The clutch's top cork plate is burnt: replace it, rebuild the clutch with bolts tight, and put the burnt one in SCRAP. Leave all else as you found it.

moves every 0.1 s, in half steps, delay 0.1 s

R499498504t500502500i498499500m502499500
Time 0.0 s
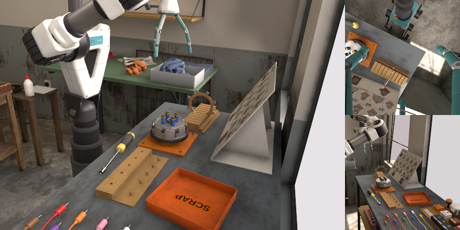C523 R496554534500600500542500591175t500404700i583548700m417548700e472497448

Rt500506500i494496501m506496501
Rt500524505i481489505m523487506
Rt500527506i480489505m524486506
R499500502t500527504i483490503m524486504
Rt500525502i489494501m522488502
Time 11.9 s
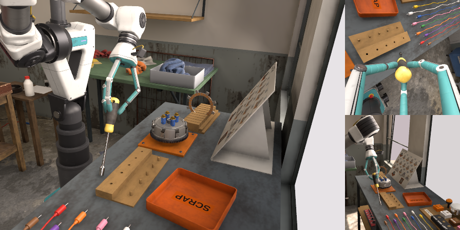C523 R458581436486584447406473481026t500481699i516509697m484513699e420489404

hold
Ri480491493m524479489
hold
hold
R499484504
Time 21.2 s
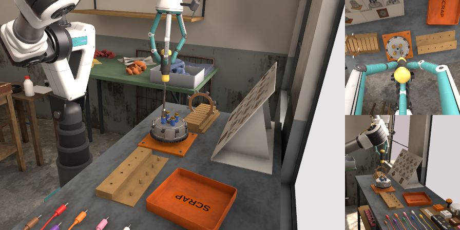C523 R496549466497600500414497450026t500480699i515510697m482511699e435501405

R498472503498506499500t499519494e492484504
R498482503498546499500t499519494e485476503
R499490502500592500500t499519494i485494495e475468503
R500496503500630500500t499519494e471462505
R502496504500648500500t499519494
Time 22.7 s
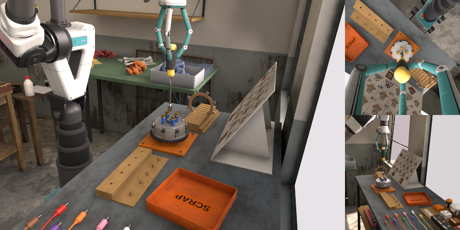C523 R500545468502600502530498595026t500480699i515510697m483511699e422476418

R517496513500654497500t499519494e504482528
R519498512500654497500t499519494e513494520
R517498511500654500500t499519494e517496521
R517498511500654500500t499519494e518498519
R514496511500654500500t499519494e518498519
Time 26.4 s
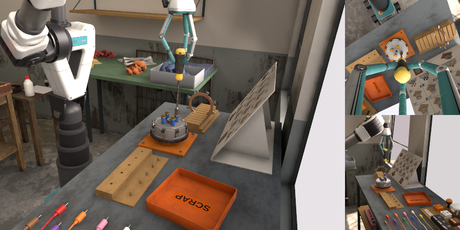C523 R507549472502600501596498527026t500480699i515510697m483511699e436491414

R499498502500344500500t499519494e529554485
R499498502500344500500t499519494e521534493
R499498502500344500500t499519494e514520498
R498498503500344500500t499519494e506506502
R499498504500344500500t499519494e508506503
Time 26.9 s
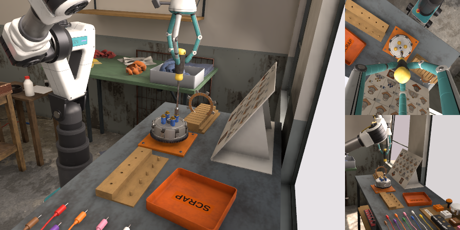C523 R507549471500600503522498598026t500480699i515510697m483511699e441499411

R500498503500346500500t499519494e504498505
R500498503500346500500t499519494e499490507
R500498503498346499500t499519494e501494506
R500498503498344499500t499519494e498490506
R500498503500344500500t499519494e502496504
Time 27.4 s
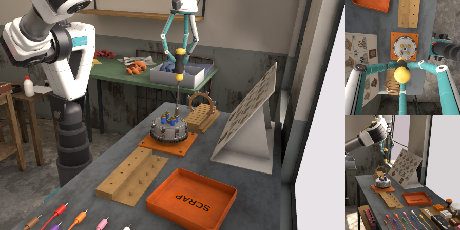C523 R507549471497600501425497566026t500480699i515510697m483511699e442498413

R500498503500344500500t499519494e500496503
R499498504500346500500t499519494e507512498
R499498504500350500500t499519494m527479486e512524494
R499498504500376500500t499519494
R499498504500420500500t499519494
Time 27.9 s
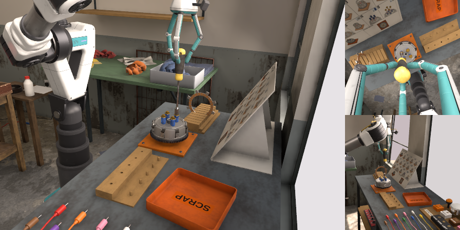C523 R508549471498600498406498466026t500480699i515510697m483511699e442499414

Rt499519494
Rt499519494
Rt499519494i486493495
Rt499519494
R499496502t499519494
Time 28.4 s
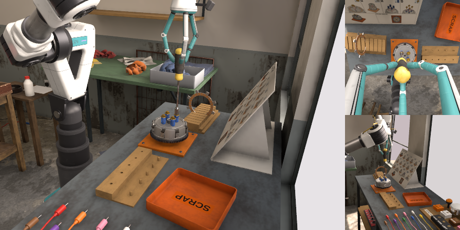C523 R508549471499600498424498436026t500480699i515510697m483511699e444501413

R499488502t499519494
R500478503t499519494
R499472504t499519494i486494495
R498472506500508500500t499519494
R498482503500546500500t499519494e489480504
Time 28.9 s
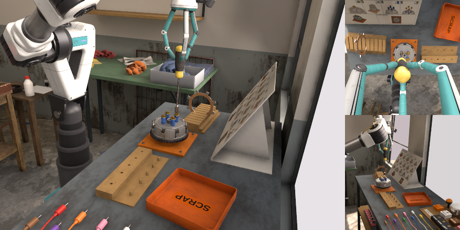C523 R508546471499600498423498436026t500480699i515510697m483511699e444501414

R497490500500590500500t499519494e481468505
R498496499500626500500t499519494e475460506
R496496499498642499500t499519494
R496496499498646499500t499519494e472460506
R494498498500648500500t499519494e469458507
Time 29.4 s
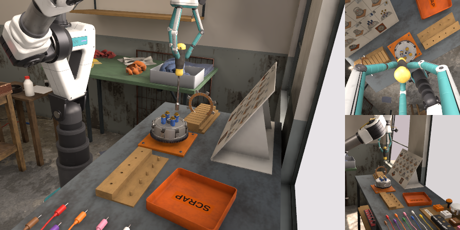C523 R507545471498600499400498498026t500480699i515510697m483511699e441494415

R495496496500648500500t499519494
R495496496500650500500t499519494e464456510
R494496495500650500500t499519494
R494498495500650500500t499519494e461452515
R494498495498648499500t499519494e461452518
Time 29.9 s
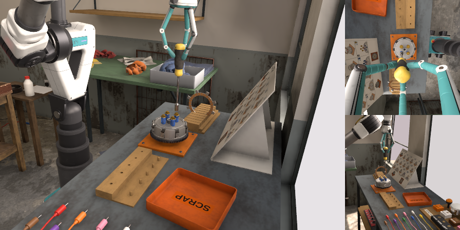C523 R507545470498600502447498585026t500480699i515510697m483511699e434485417

R495496494498648499500t499519494e460450522
R494496495500648500500t499519494e462452526
R495496494500648500500t499519494e462452529
R495498494500648500500t499519494m526478487e467458530
R495496494500650500500t499519494e475472519
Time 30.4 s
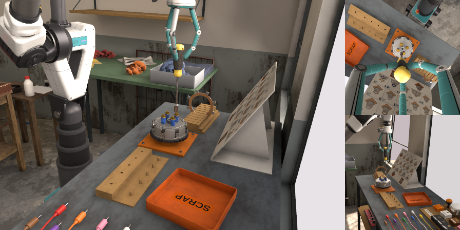C523 R506545468500600502545498589026t500480699i515510697m483511699e426475422

R495498494500650500500t499519494e484488505
R495498494500650500500t499519494e491498495
R496498492500648500500t499519494e494500495
R495496494498648499500t499519494e495500496
R496496495498648499500t499519494e498502496
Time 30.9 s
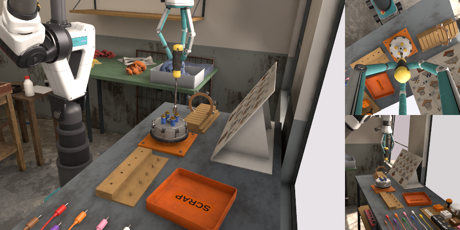C523 R505545466502600501600498507026t500480699i515510697m483511699e422471424

R496496495500650500500t499519494e499502494
R498498496500650500500t499519494e501502498
R498498496500650500500t499519494e501500498
R498498496498648499500t499519494e504504498
R497496498498648499500t499519494e505504496
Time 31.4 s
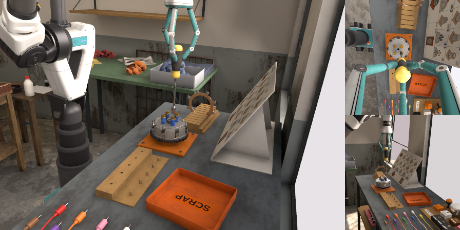C523 R505545464502600499557498418026t500480699i515510697m483511699e422471424

R498502499498648499500t499519494e502500504
R498506499500642500500t499519494
R499506502500604500500t499519494
Rt499519494
Rt499519494
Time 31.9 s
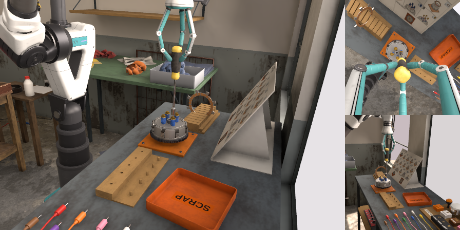C523 R505546463500600498470498405026t500480699i515510697m483511699e422470426

R499498502498506499500t499519494
Rt499519494
Rt499519494
R498496503500500500500t499519494
Rt499519494
R498500503500496500500t499519494
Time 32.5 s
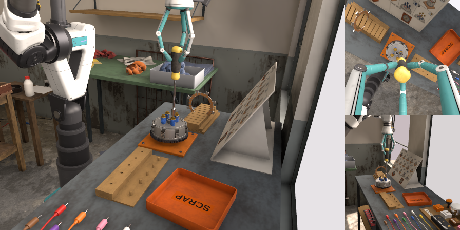C523 R505546463500600497464497407026t500480699i515510697m483511699e421469427

R499506504500488500500t499519494
R499512504500478500500t499519494
R499512504500474500500t499519494
R499510504500450500500t499519494e507520475
R498506506500414500500t499519494e511530463
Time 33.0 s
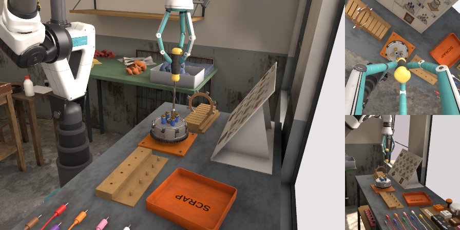C523 R505548463500600497473498404026t500480699i515510697m483511699e422470426

R498502503500378500500t499519494
R498502503500356500500t499519494e517554445
R499502502500348500500t499519494
R498502503500346500500t499519494m528480487e521556453
R498502503500344500500t499519494
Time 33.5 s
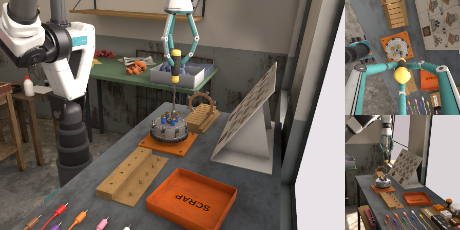C523 R505549463502600498548498412026t500480699i514511697m481510699e425478417

R498502503502344501500t499519494i487492495e523556460
R498502503500344500500t499519494
R498500503499346502500t499519494
R498500503500344500500t499519494e530556475
R498500503500344500500t499519494
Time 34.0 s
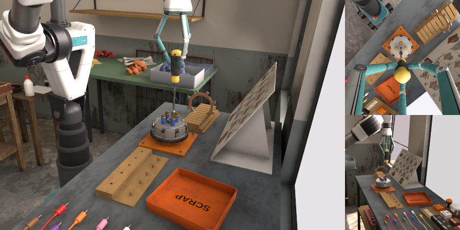C523 R504549463502600501600498500026t500480699i514510697m482511699e429489410

R499500502500344500500t499519494e526550482
R499500502500344500500t499519494
R499500502500346500500t499519494m528480487e527544491
R499500504500346500500t499519494e518526496
R500498503500346500500t499519494e508504503
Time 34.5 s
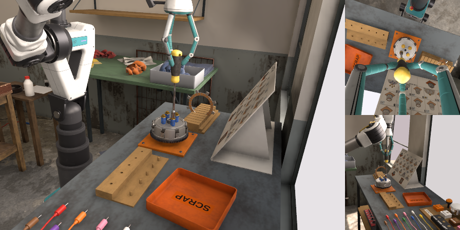C523 R504549463500600503547498588026t500480699i514510697m482511699e435499406

R500498503498344499500t499519494e506500505
R500498503498344499500t499519494e502492507
R500498503500344500500t499519494e505500504
R500498503500344500500t499519494e502492507
R499498504500344500500t499519494e498490506
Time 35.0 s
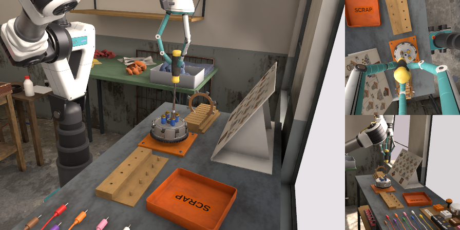C523 R504549463498600501445498584026t500480699i514510697m482511699e436499408

R500498503500344500500t499519494e497498500
R499498504500344500500t499519494e499496502
R499498504500344500500t499519494e501508496
R499498504500344500500t499519494e508518493
R499498504500370500500t499519494
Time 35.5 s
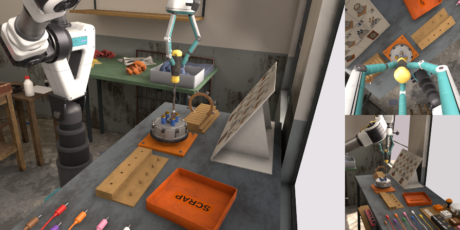C523 R504549463498600499400498491026t500480699i514510697m482511699e436498409

R500498503500416500500t499519494
Rt499519494
Rt499519494i487492495
R498498503t499519494
Rt499519494
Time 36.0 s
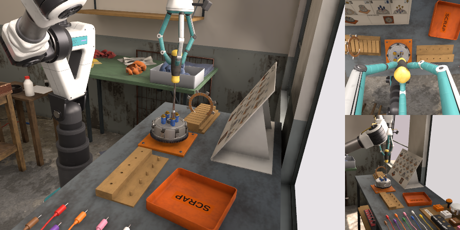C523 R505549463499600498422498438026t500480699i514510697m482511699e438501408

R498496503t499519494
R498488503t499519494
R499478504t499519494
R499472504t499519494
R499472504500506500500t499519494
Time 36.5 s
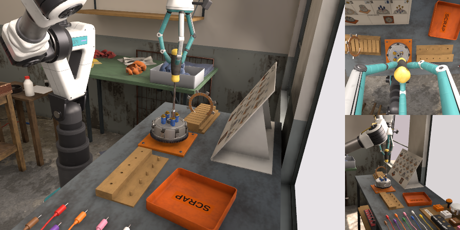C523 R505547463499600498422498438026t500480699i515509697m483511699e438501408

R499482504500544500500t499520494i486493495e489478507
R498490503498588499500t499520494e481468508
R496494505498624499500t499519494e477460510
R494496508498638499500t499519494
R495496509500644500500t499519494e476460512
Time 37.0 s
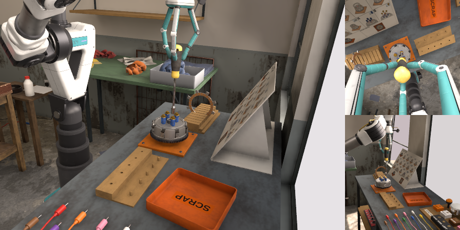C523 R504545463498600498402498480026t500480699i515509697m483511699e436496410

R494498511500644500500t499519494e475456516
R493498512500646500500t499519494e471454518
R493496515500644500500t499519494e469456517
R493496515500646500500t499519494e470454520
R493496515500644500500t499519494e469452524
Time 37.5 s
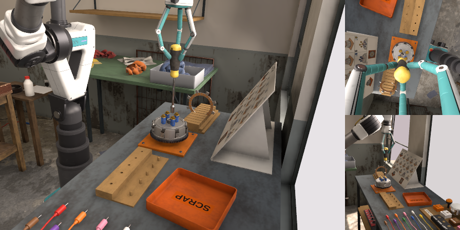C523 R503545465497600501430498571026t500480699i515509697m483511699e431487413

R492498517500646500500t499519494e468450528
R491498518500644500500t499519494e468450531
R491498518500646500500t499519494e467450536
R493496519500646500500t499519494
R493496519500646500500t499519494i486494495e479468527
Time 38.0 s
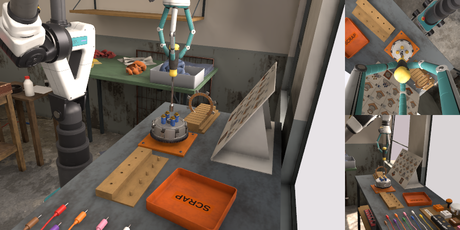C523 R502545468499600503523498597026t500480699i515509697m483511699e424476419

R494496518500646500500t499519494e487484513
R494498518500644500500t499519494e495494504
R494498518500644500500t499519494e498496503
R493498519500644500500t499519494e500500500
R493496519500646500500t499519494e502500501
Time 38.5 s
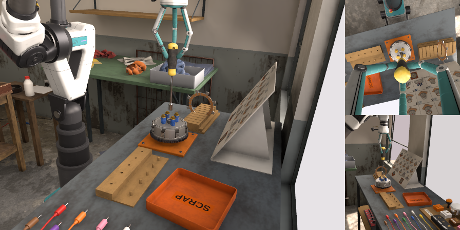C523 R501545471502600502594498533026t500480699i515510697m483511699e421471423

R495496516500646500500t499519494e504502501
R495498514500646500500t499519494e504502501
R495498514500646500500t499519494e504498505
R495498514500646500500t499519494e505498506
R496496512500646500500t499519494e506500505
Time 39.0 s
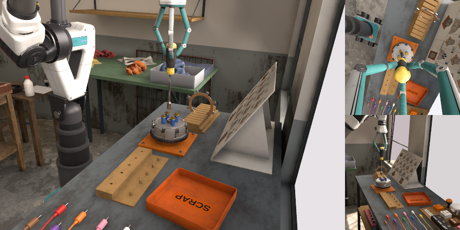C523 R500545474502600500578498438026t500480699i515510697m483511699e421471424

R497498510500646500500t499519494e508502503
R498502506500644500500t499519494e503496510
R499506504500638500500t499519494
R499506504498600499500t499519494
R498502503498558499500t499519494
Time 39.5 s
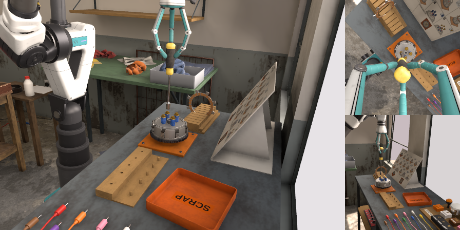C523 R500546475501600498491498400026t500480699i515510697m483511699e422470427

R498500503t499519494
Rt499519494
Rt499519494i485494495
Rt499519494
Rt499519494
Rt499519494
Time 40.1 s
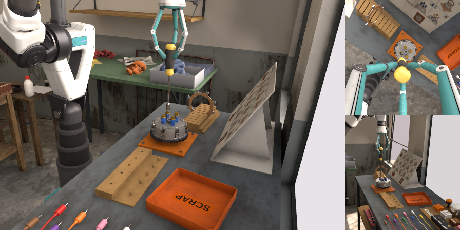C523 R500546475501600498475498403026t500480699i515510697m483511699e421468429

R499500504500496500500t499519494
R499506504502486501500t499519494
R499510504500478503500t499519494
R499512504500474503500t499519494
R499510504500452500500t499519494
R499506504500414500500t499519494e517534462
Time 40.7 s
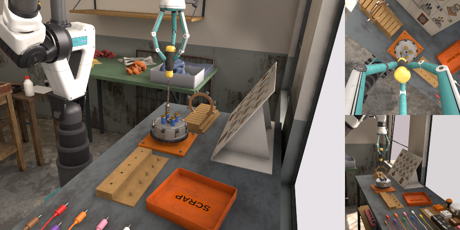C523 R500548475500600498486498401026t500480699i515510697m483511699e422469428

R498502503500378500500t499519494
R499502502500356500500t499519494i486493495
R498502503500348500500t499519494i488491495e529560446
R498502503500344500500t499519494
R496502502500344500500t499519494m529481487e527558458
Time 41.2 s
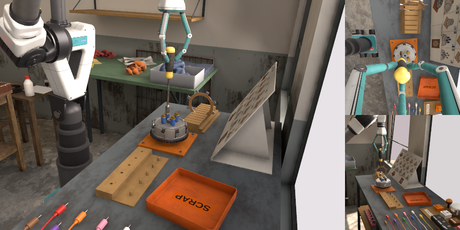C523 R500549475502600499566498425026t500480699i513511697m481510699e427478419

R498502503500344500500t499519494
R498502503500344500500t499519494m529481487
R498502503500344500500t499519494e530560470
R497502500500344500500t499519494
R497500500499346502500t499519494
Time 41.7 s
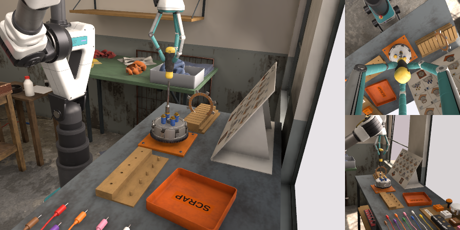C523 R499549475502600501597498522026t500480699i514510697m482511699e433490412

R499500502500346500500t499519494e531556483
R499500502499346502500t499519494
R499500504500344500500t499519494e518530493
R498500503500344500500t499519494e507508501
R498500503500344500500t499519494e503500502
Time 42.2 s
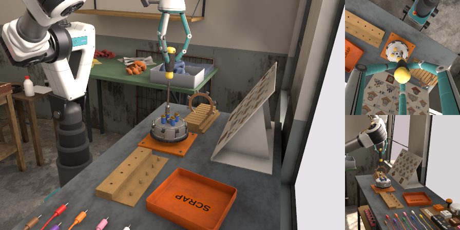C523 R499549475500600502527498596026t500480699i514510697m482511699e439500409

R499500502500344500500t499519494e500496503
R502500501500344500500t499519494e502496504
R502498501500344500500t499519494e502498504
R500498503500344500500t499519494e501494506
R500498503500344500500t499519494e500498503
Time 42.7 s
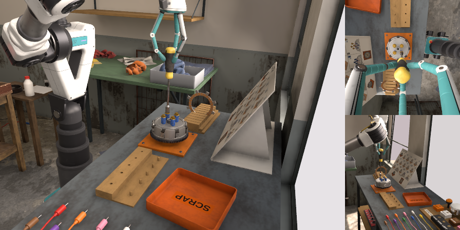C523 R499549474498600501428497569026t500480699i514510697m482511699e439499410

R502498504500344500500t499519494e500496503
R501498506501344498500t499519494e499496502
R501498506501344498500t499519494e501504498
R499498504500346500500t499519494e509520495
R499498504500370500500t499519494
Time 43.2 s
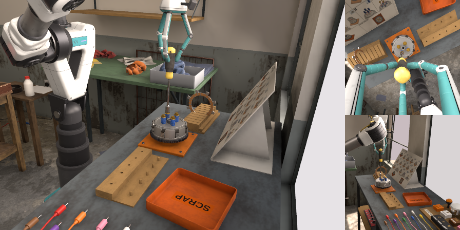C523 R499549474498600499405498470026t500480699i514510697m482511699e439497411

R499498504500416500500t499519494
Rt499519494
Rt499519494
Rt499519494
Rt499519494
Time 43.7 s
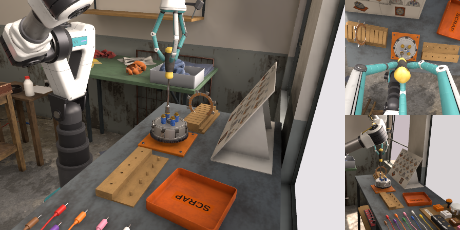C523 R500549475499600498429498429026t500480699i514510697m482511699e441501411

Rt499518494i487492495m527481487
R500488503t499516495i489493496m525483489
R499478504t499515496i490494496m523484490
R499472504t499515496i490495497m522484491
R496472505498500499500t499514496i490496497m521484491
R490474503496504499500t499514496i490496497m520484492e491480505
